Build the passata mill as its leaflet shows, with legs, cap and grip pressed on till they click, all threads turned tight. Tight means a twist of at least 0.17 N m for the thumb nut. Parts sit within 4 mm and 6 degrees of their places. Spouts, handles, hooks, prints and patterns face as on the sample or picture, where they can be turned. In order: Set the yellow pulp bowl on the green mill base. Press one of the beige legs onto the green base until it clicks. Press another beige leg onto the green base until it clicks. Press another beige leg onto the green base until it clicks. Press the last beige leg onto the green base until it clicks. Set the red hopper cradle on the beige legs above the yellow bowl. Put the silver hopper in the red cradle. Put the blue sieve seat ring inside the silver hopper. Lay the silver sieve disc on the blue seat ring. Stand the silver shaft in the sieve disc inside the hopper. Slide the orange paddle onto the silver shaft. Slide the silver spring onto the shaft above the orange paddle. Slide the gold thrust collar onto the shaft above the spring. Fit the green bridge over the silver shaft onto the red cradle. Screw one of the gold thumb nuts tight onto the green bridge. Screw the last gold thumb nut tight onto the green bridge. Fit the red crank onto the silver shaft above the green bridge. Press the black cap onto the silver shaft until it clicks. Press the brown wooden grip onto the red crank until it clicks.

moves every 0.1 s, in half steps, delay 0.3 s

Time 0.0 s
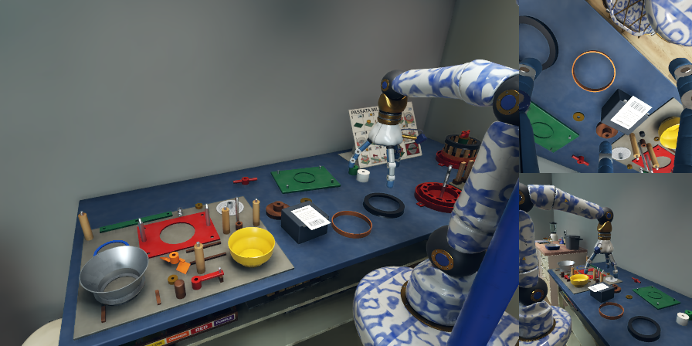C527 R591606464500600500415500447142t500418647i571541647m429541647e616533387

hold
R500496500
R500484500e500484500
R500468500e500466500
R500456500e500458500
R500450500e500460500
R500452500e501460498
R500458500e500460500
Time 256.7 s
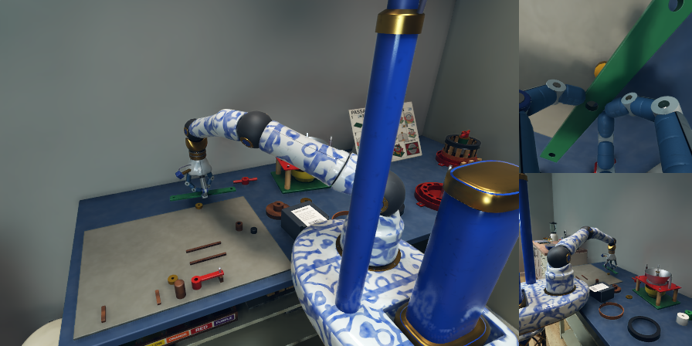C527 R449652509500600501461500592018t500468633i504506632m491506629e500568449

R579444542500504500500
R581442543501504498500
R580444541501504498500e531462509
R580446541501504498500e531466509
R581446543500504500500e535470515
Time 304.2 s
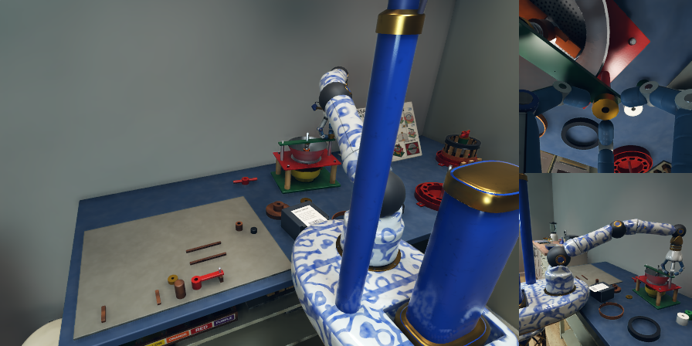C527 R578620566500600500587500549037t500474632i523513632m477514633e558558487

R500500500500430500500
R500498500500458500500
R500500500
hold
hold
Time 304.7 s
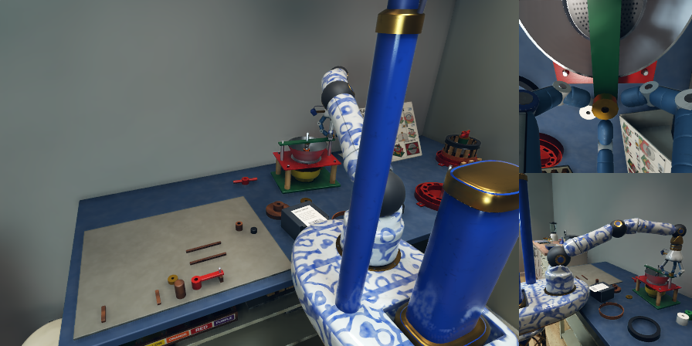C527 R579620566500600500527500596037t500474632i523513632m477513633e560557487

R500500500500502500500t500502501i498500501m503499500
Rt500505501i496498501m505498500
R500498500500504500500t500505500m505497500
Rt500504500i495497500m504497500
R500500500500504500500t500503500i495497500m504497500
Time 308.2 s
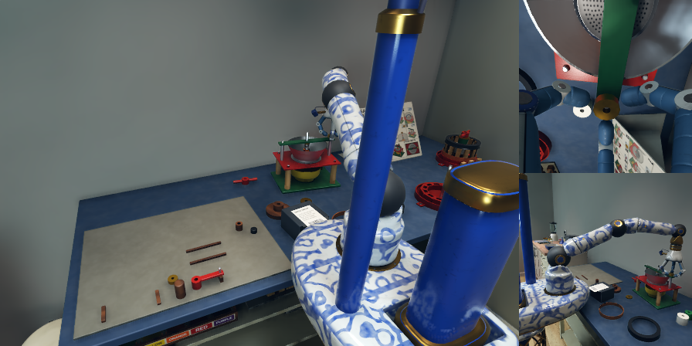C527 R578620566500600500519500598038t500473632i524513633m477514632e560557487

R500500500500504500500t500504500i495498500m504497500
R500500500500504500500i495497500m504498500
Rt500503500m504498500
R500500500500502500500t500503500i500500499m504498500
R500500500500508500500t500501500m499500500
R501500498500528500500t500504497i490494494m508495495
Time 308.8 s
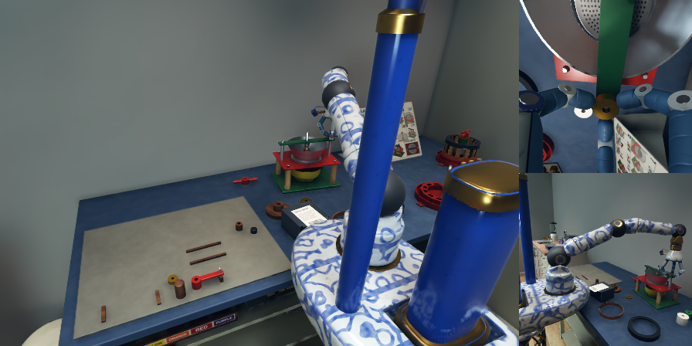C527 R578620566500600500522500598026t500479632i518511633m482510632e560557487

R501500498500550500500t500509494i483490489m515491489
R500500500500568500500t500510493i481490488m516491488
R500498500500580500500t500511493i480491487m515491488
R501498498500574500500t500512492i478493485m516488487e490508502
R499500497500560500500t500514491i474494483m517485484
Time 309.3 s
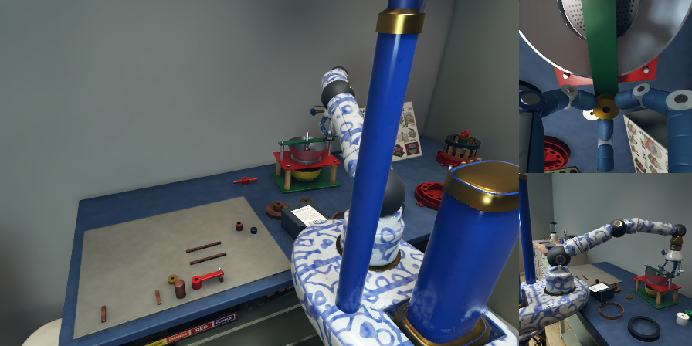C527 R578620566500600500542500591022t500481632i518508632m485509632e560557487

R498500499500536500500t500514490i472496481m517483483
R500500500i472498481m516480482
Ri471499481m515479482
hold
Ri471500481m515478482
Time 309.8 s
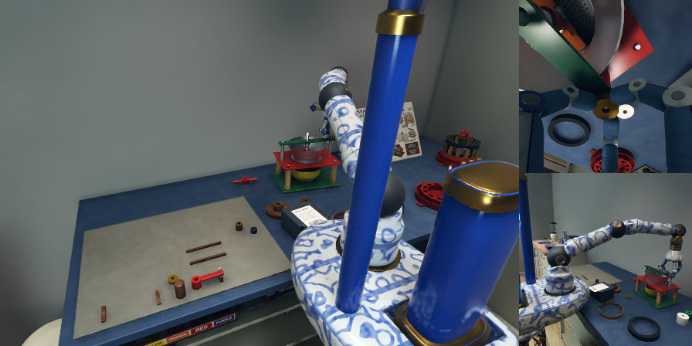C527 R578620566500600500585499553023t500481632i520502632m488515632e558558487

hold
Ri470501481m514477482
R500502500
Ri470502481m514476481
hold
Ri470502481m513475481
hold
Rt500508495i487495492m510489491
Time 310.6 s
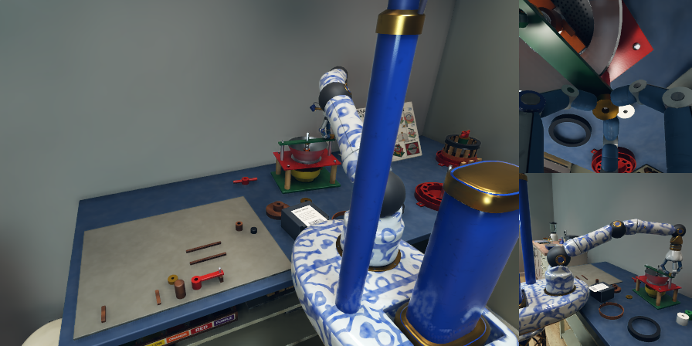C527 R578620566501600500585499553022t500481632i519504633m487514632e558558487

Rt500501500i503496500m501500500
R498502499499500502500t500499500i504496500m500501500
Rt500498500i503499500m498502500
R500502500500486500500t500498500i503499500
R500500500501460498500t500497500i503499500m497502500
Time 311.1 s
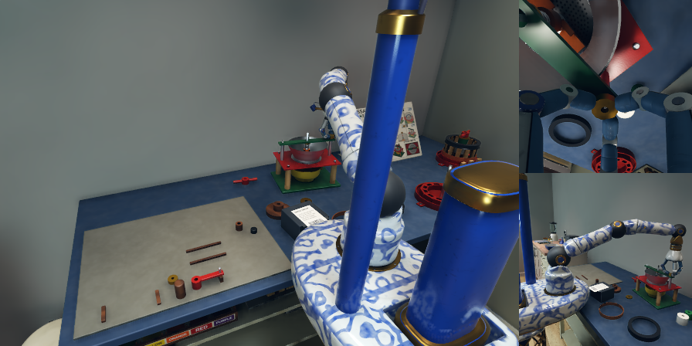C527 R579620566500600500585500553022t500480632i516510633m488514632e558559487

R500498500500438500500t500495500i507502500m493501500
R500498500500424500500i507504499m492499500
R502500501500422500500i504504500
R499500502500430500500t500499501i501502500m496498501
R499500502500452500500i499501500
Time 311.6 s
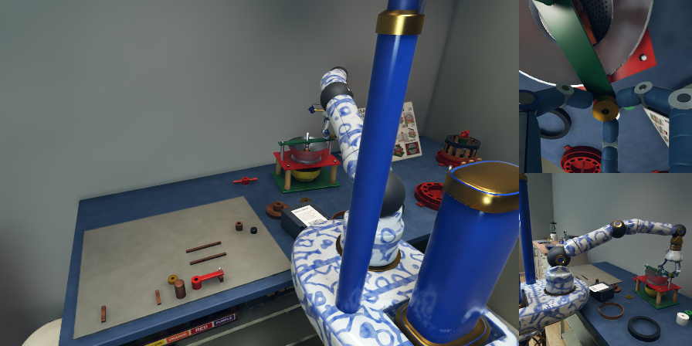C527 R578620566500600500561500579032t500475632i522510633m483516632e559558487

R500500500500478500500
hold
Ri499500500
hold
Rt500505500i496498500m505497500
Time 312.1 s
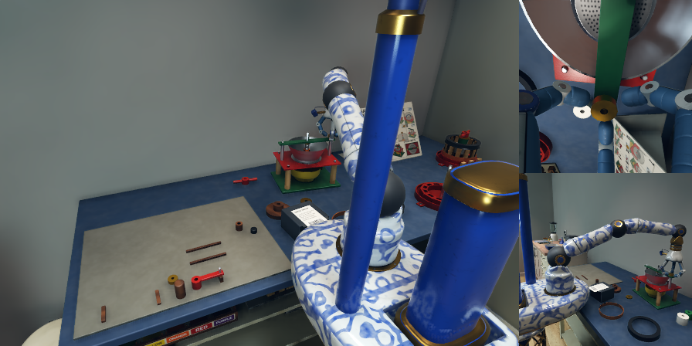C527 R578621567500600500519500598038t500473633i524513633m477514633e561557487

R500498500500502500500i496498500
R500498500500504500500i496498500m505497500
R500500500500504500500t500503500i496498500m505497500
Rt500503500i496497500m505497500
R500500500500502500500t500499499i496497500m500499499
R500500500500504500500i496497500
R500500500500504500500t500501499i499500499m502498498
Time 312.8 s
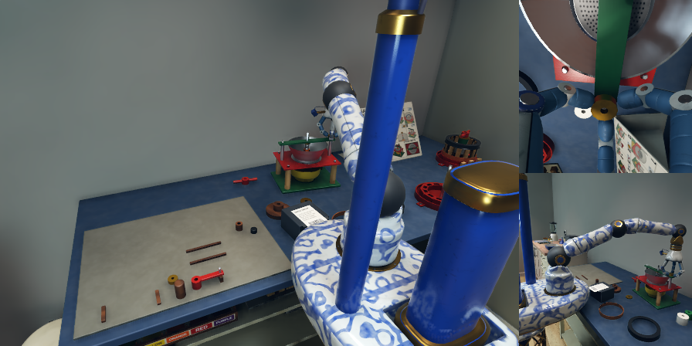C527 R578620567500600500522500598027t500478633i519511633m482511633e561557487

R501500498500516500500t500508496i492496494m511493494
R501500498500540500500t500512494i486493489m517490489
R500498500500562500500t500512493i484491488m517489488e487506498
R498498499500576500500t500513493i482492488m516488488
R498498499500576500500t500514491i479493485m516486486
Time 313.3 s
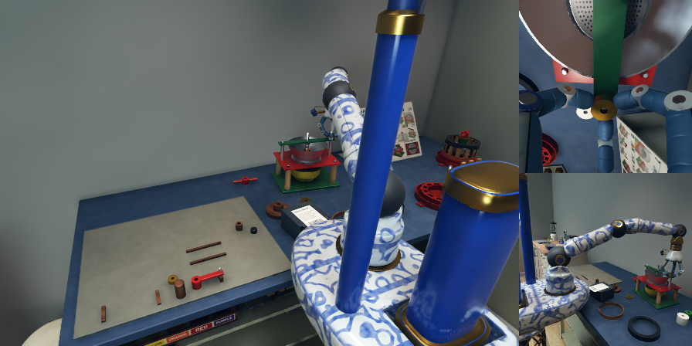C527 R578621567500600500528500596023t500479632i516509632m484510633e561557487

R499498497500568500500t500515490i476494483m518483483
R499500497500548500500t500516489i474495481m517481481
R501500498500524500500t500515490i473497482m516478482
Ri473499483m515477482
Rm514476482
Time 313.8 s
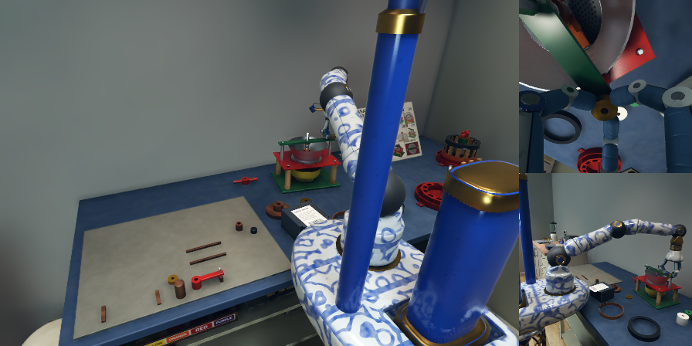C527 R578621566500600500580500559022t500481632i519503632m489515632e559558487

Ri472500482m514475481
Rt500508495i484499492m509486492
Rt500500499i500499500m501500500
Rt500499500i501500500m500501500
Rt500498500i502501500m498501500
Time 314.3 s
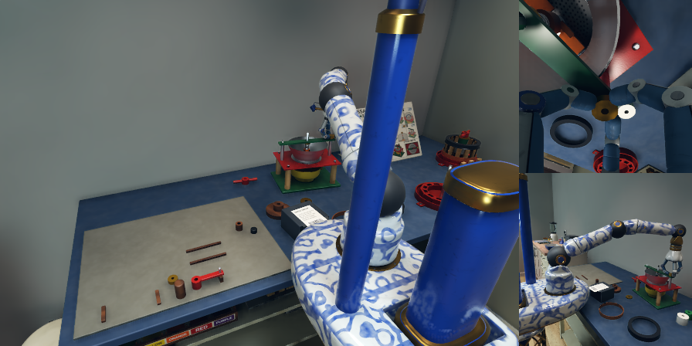C527 R578620566500600500586500551023t500481632i519502632m490516632e558558487

Rt500498500i502502500m497501500
Rt500497500i502503500m496501500
Rt500494500i505507500m491501500
Ri502508500m491498500
Rt500497500i501508500m492497500
hold
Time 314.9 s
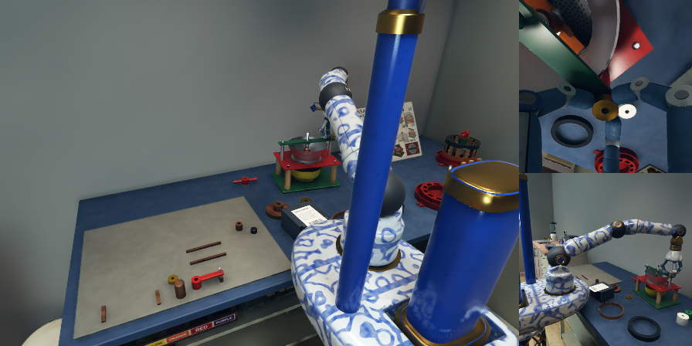C527 R579621566500600500586500551029t500477632i522504632m487517632e558558487

Ri499503500m498498500
Rm499499500
R498488499
R498468499m499499500
R496456494500496500500
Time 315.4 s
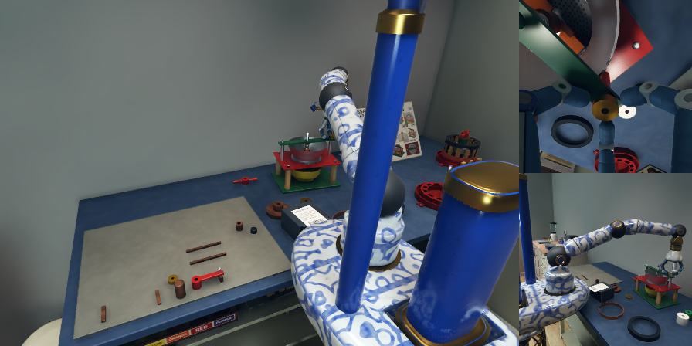C527 R579621566500600500586500551037t500473632i523513632m478514632e558558487

R489458486500490500500
R472466470500482500500
R454476450500470500500
R441488434500464500500e432438439
R440496432500464500500
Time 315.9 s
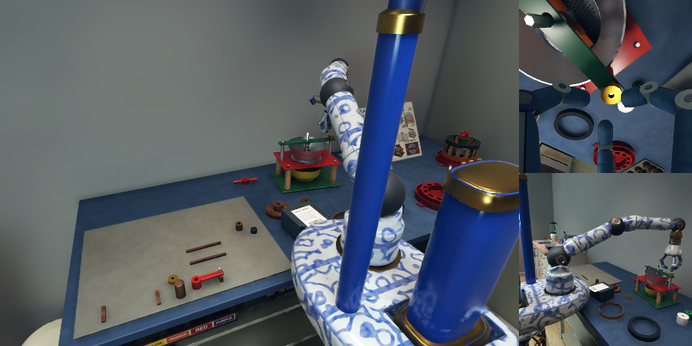C527 R577612564500600500583500555037t500473632i523513632m477513632e558555486

R439500431498462499500
R439502429498462499500
R439504429498462499500
R439506431498462499500
R438506433498464499500
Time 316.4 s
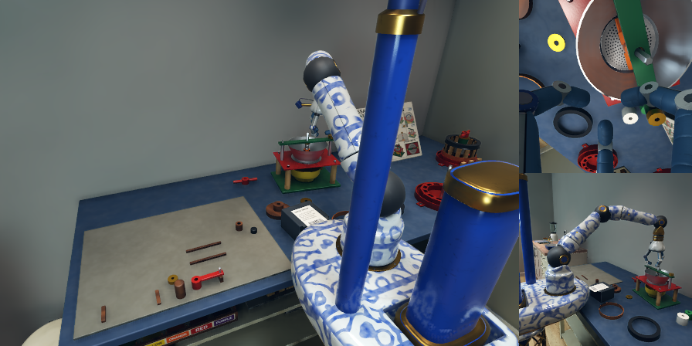C527 R560610546500600501560500580037t500473632i523513632m477513632e543538469

R439508431498464499500e486468439
R440508432500464500500e489470441
R440510432500462500500
R439510431498462499500
R439512431497464501500
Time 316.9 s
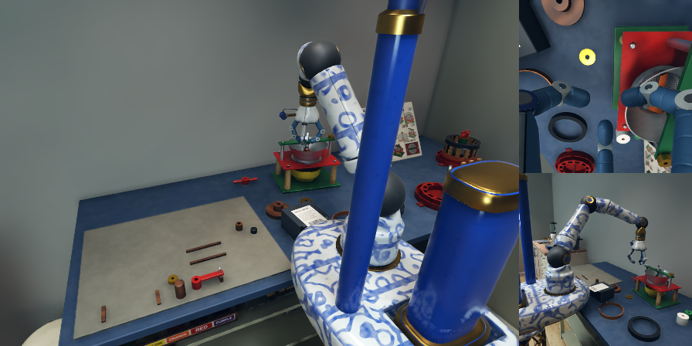C527 R543612526500600501527499596037t500473632i523513632m477513632e538526450

R440512432497464501500
R442512433498464499500
R440514432500462500500
R439514431500462500500
R440514432498464499500
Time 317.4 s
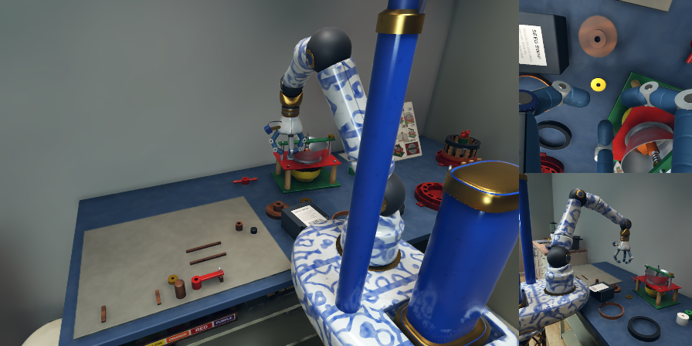C527 R527615507500600501491499600037t500473632i523513632m477513632e539519436

R440516432497464501500
R440516432499462502500
R440516432500462500500
R440516432498464499500e488502476
R440518432497464501500e484504478
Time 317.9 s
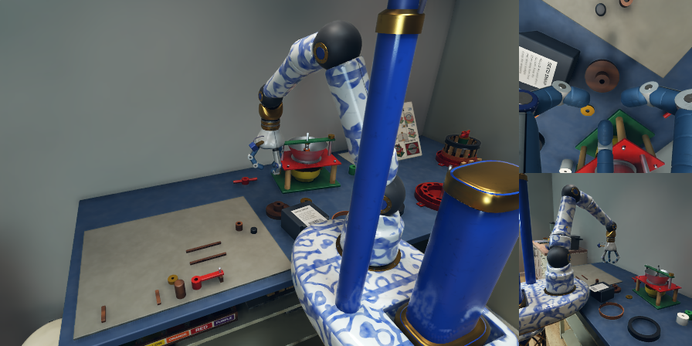C527 R509620488500600501456500590037t500473632i523513632m477513632e541516426

R440520432499464502500
R442518433499462502500
R440520432500462500500
R439520434500464500500
R440522432497462501500
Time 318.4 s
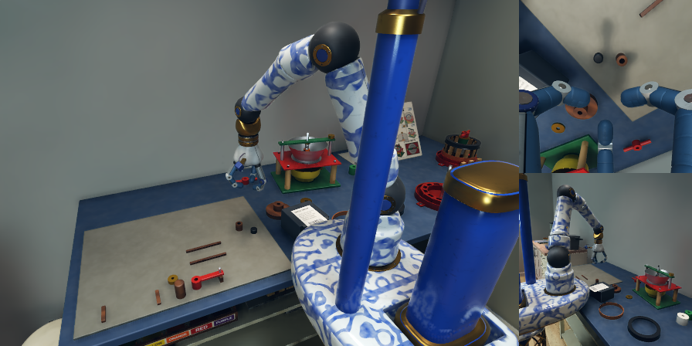C527 R493625469500600501427500568037t500473632i523513632m477513632e539516420

R442522433497462501500
R442524433499464502500
R442524433499464502500
R441524434499462502500
R441528434500462500500e461524476
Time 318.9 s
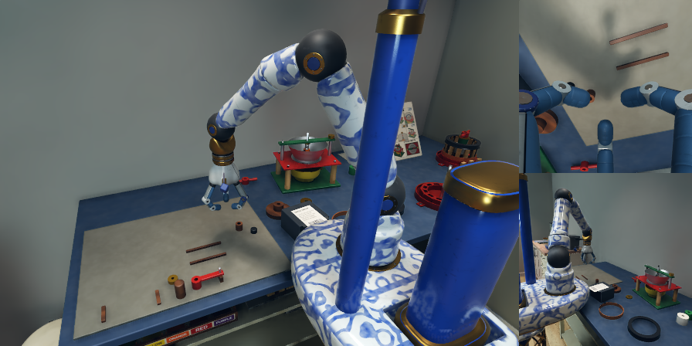C527 R476631450501600500407501538037t500473632i523513632m477513632e532519416

R444530434500464500500
R444530434499464502500
R444532438499462502500
R444538438499462502500
R449542441499464502500
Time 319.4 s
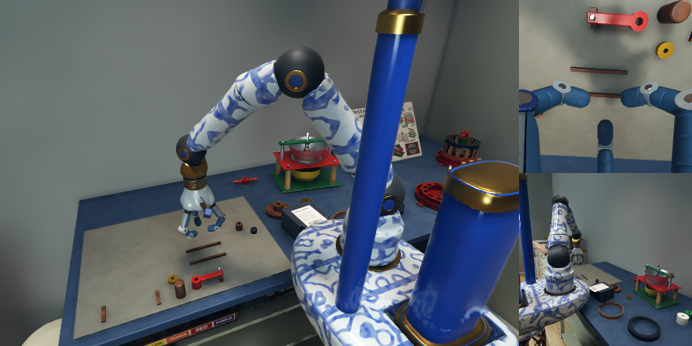C527 R460639432501600501400501503037t500473632i523513632m477513632e521526411

R455544446499466502500
R464542460499472502500
R479534476499480502500
R492522489499488502500
R499508497
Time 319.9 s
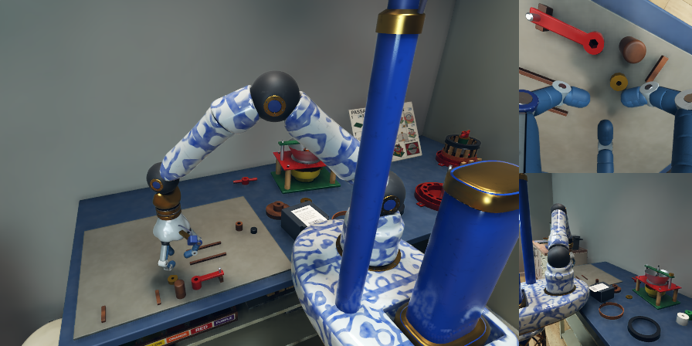C527 R446650416501600500405501468037t500473632i523513632m477513632e509536407

hold
hold
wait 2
R499498502
hold
hold
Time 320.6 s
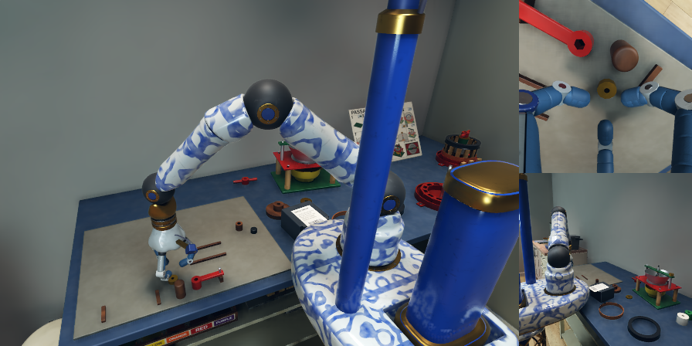C527 R444654413500600500408500461037t500473632i523513632m477513632e506540406

hold
R498516499t500498500i502501500m498502500
R496532500503500499500
R496542500m498501500
R498546499
R502538501
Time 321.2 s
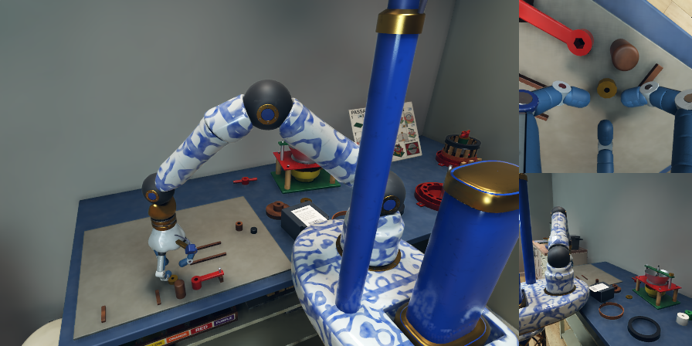C527 R443656413500600500408500461038t500473632i523513632m477513632e505541406

R502524501e491514495
R500510500e496506494
R500502500
hold
hold
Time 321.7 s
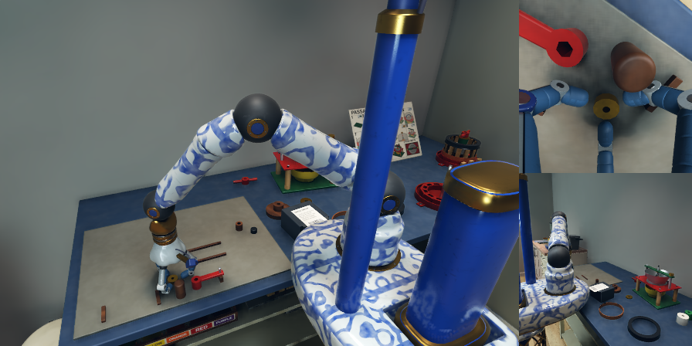C527 R443666414501600501408501461041t500472632i525514632m475514632e501547405

Rt500503500i498499500m502499500
Rt500506500i496498500m504498500
hold
Ri496498500m504498500
Rt500502500i496498500m504498500
Rt500502500i496498500m504498500
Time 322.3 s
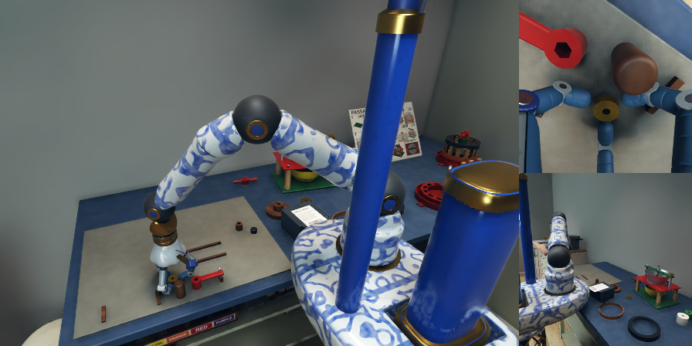C527 R443666414500600501408501461036t500475632i523513632m477513632e501547405

Ri496498500m504498500
Rt500503500i496498500m504498500
Rt500503500i496498500m504498500
Rt500503501i501500500m499500500
Rt500502498i494497496m506497496
Rt500506495i488493491m512493491
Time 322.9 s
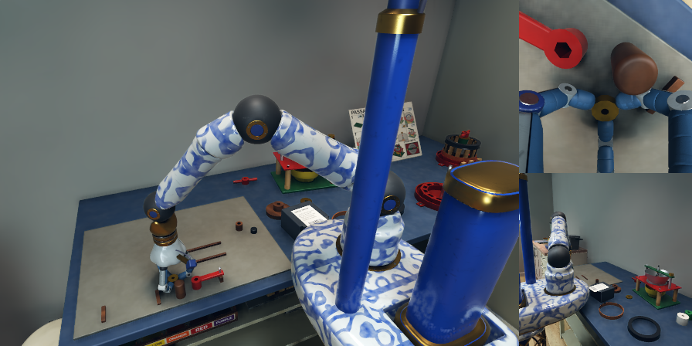C527 R443666414500600501408501461025t500480632i517510633m483510633e501547405

Rt500510493i483490488m517490488
Ri485492490
Rm515492490
Ri487493492
hold
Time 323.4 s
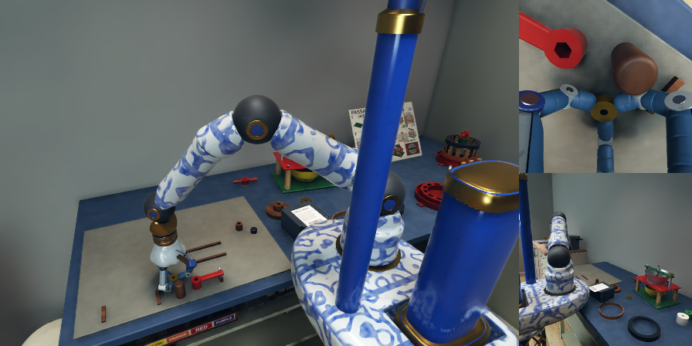C527 R443666414500600501408501461021t500480632i515509631m484509632e501547405

Rm515491489
R500496500
R500478500
R500456500
R502440501
R505432507500498500500
R520434532500492500500
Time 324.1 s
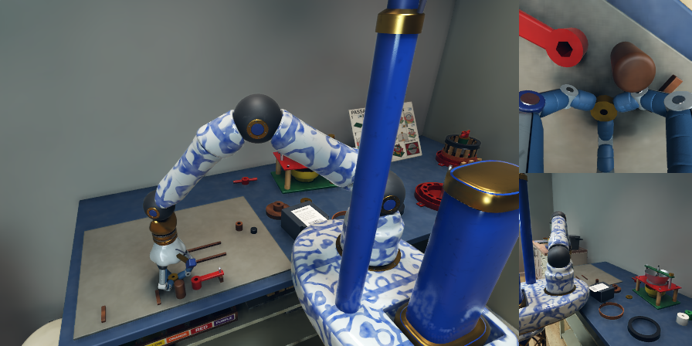C527 R443664414500600501408501461021t500480632i515509631m484509632e502546405

R534442557500486500500
R544450574498482499500
R550454583499480497500
R552458589501480498500
R552462589500482500500e541470534
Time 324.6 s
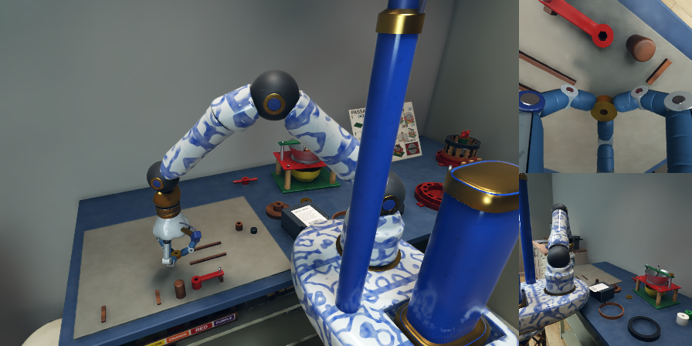C527 R447647420500600501410500456021t500480632i515509631m484509632e510535409

R553466590500482500500t500510493i488492493
R553466590501482498500
R553466590501482498500
R553468590501480498500
R553470590501480498500i486492491m512491490
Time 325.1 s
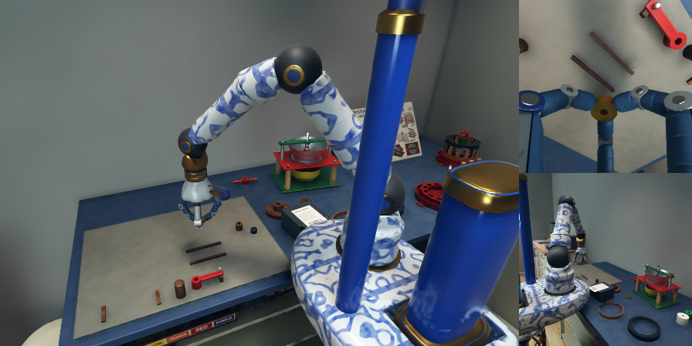C527 R461636444499600500420500440021t500480632i515509631m484509632e522525421

R553470590500482500500
R553472590500482500500
R553472590503482499500
R553472590503482499500
R553474590500480500500
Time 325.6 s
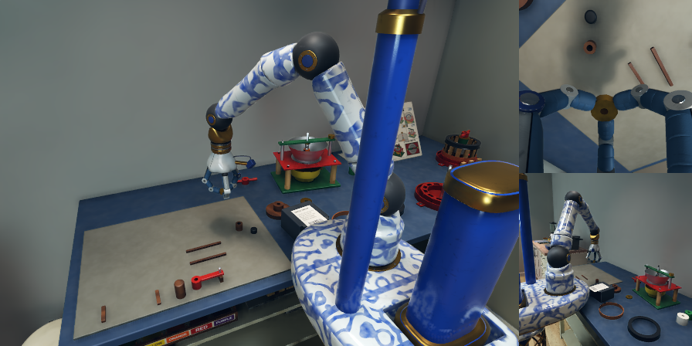C527 R476628469500600500432500426021t500480631i516508632m485509631e533521430

R555474591500480500500e512506530
R554474592501482498500
R553476590503482499500
R554476592502482501500
R555476591500482500500
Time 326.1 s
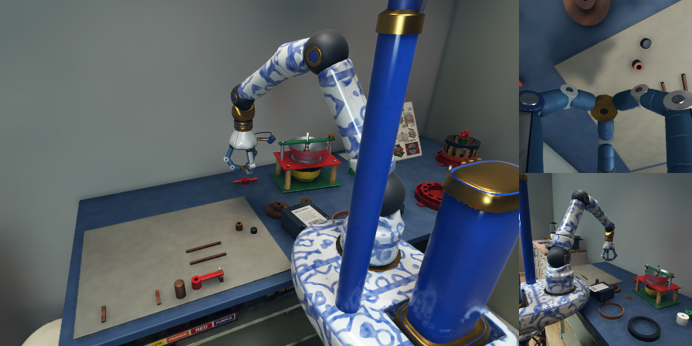C527 R491620494499600500447500415021t500480631i516508632m485509631e539521439

R555478591501480498500
R553480590503480499500t500511493m512490491
R555480591502482501500
R555480591500482500500
R554482592500482500500
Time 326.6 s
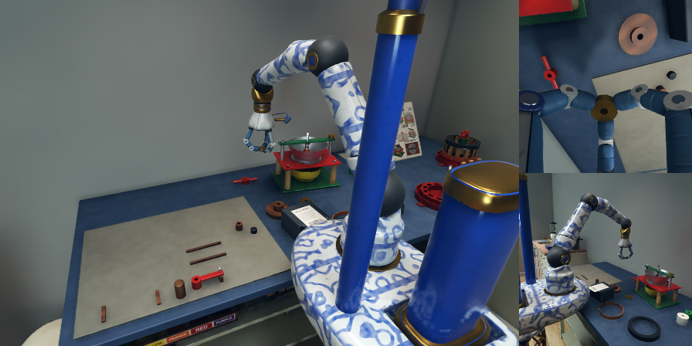C527 R506614520500600500463500407021t500480631i516508632m485509631e542525451

R552486587502482501500
R547490580503484499500
R534496557503488499500
R521504538502492501500
R512502517
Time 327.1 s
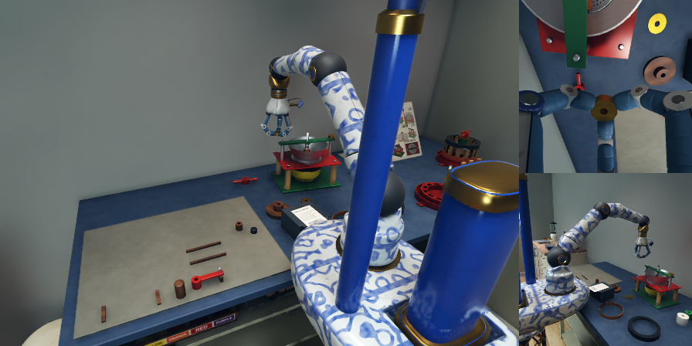C527 R521608545499600500481500402021t500480632i516508632m485509631e547536468

hold
hold
R498500499
hold
hold
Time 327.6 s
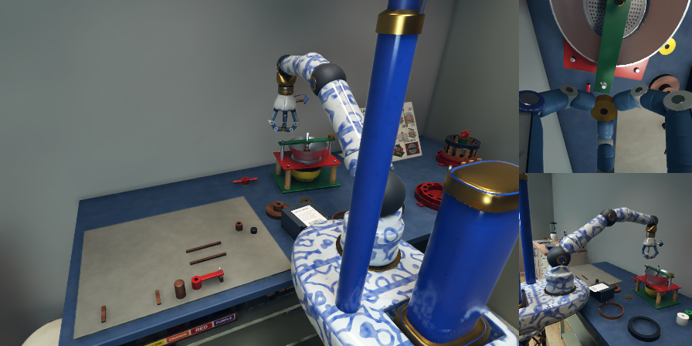C527 R527608554499600500487500401021t500480632i516508632m485509631e549543476

hold
R498500499
Rm511490492
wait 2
R500514500501500498500
R500530500
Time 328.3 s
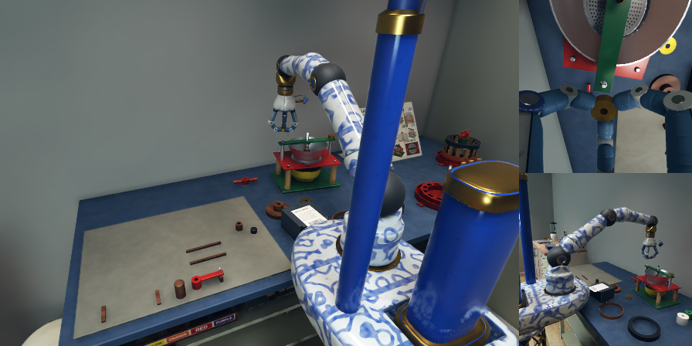C527 R526609554500600501487501401021t500480632i516508632m485508631e549543475

R498538499502500496500
R498538499
R500528500e488506501
R502520501e490504502
R500514500
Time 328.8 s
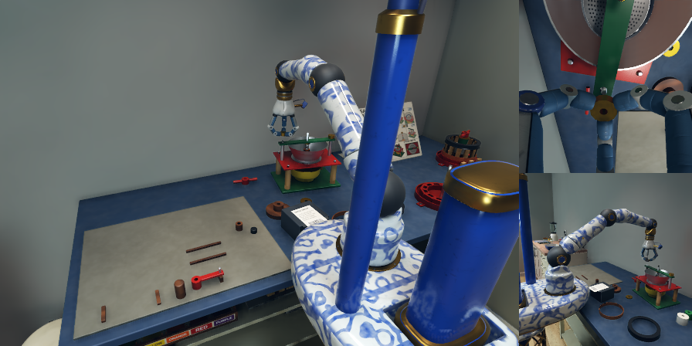C527 R526614554501600501487501401021t500480632i515508632m484508632e548544476

R500510500
hold
hold
R500502500500532500500
R498502499500566500500
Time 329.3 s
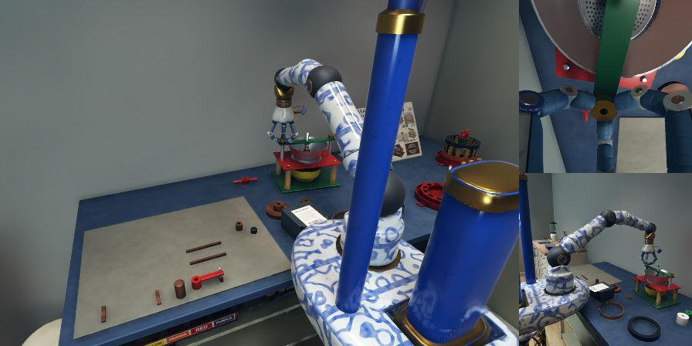C527 R526620554502600502487502401021t500480631i515508632m484508632e546544476

R498502499500588500500
R498502499501602503500
R497502501501608503500
R497504501499608502500
R497504501501608503500t500512492i488491491
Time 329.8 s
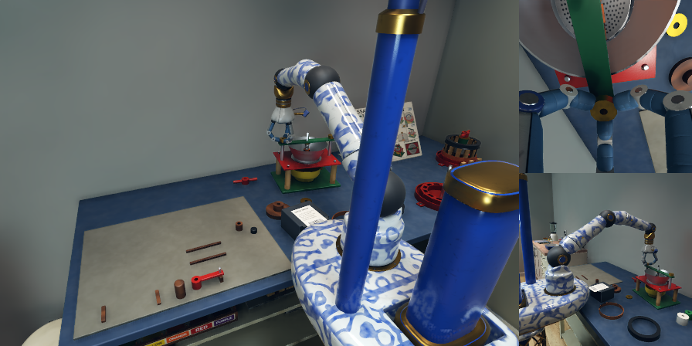C527 R526620554502600502448503415021t500480631i515508632m484508632e544545475

R497504501501608503500e478510495
R497504501499608502500
R497502501499608502500
R497504501501608503500
R497504501501606503500
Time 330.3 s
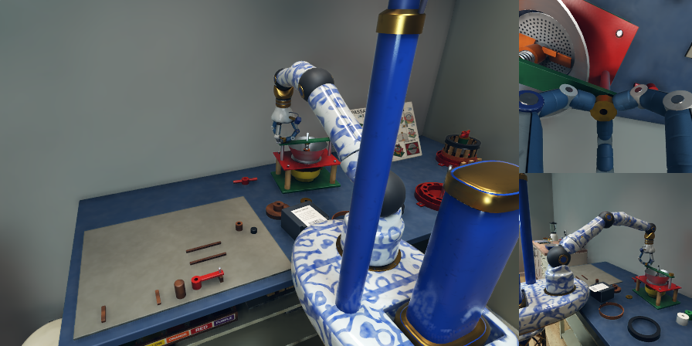C527 R526620555501600502400501502021t500480631i516508632m484508632e540547474

R497504501501608503500
R497504501501608503500
R497504501501608503500e480512499
R497504501499608502500
R497504501500608500500
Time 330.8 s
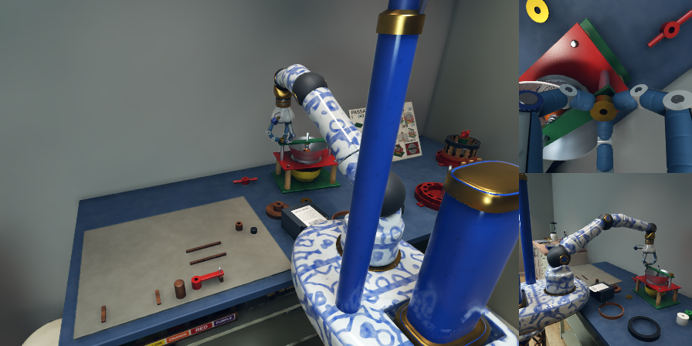C527 R526620555501600501451500587021t500480631i516508632m484508632e536549474

R497504501502608501500
R497504501502608501500
R498504499501608503500
R498504499502608501500e482510495
R498504499500610500500
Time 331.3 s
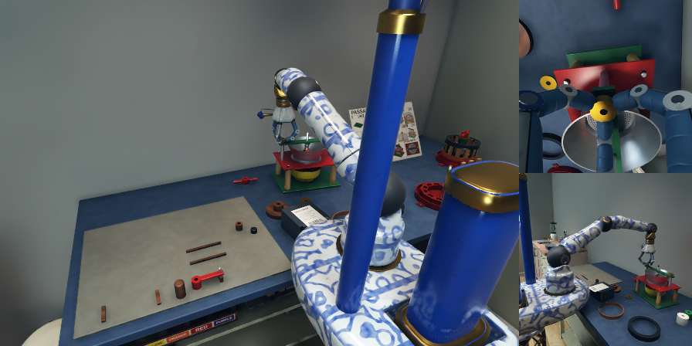C527 R527620555501600500549499587021t500480631i515508632m484508632e532552474

R498504499500608500500
R498504499500608500500
R498504499500608500500m511489491
R498504499500608500500e481516497
R496504498500608500500
